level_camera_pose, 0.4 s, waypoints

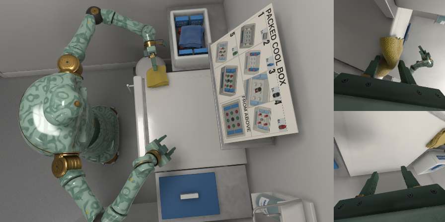R 8 1101 77, 48 73 49, -60 -14 79, 60. L -67 1257 509, 20 30 -93, 7 -95 -30, 48. Base. Camera 1277, 0 98 21, 100 0 0
R502775269548573549440486579060 L483814377520530407507405470048 B500500500

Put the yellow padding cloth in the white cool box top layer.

L483814377520530407507405470040
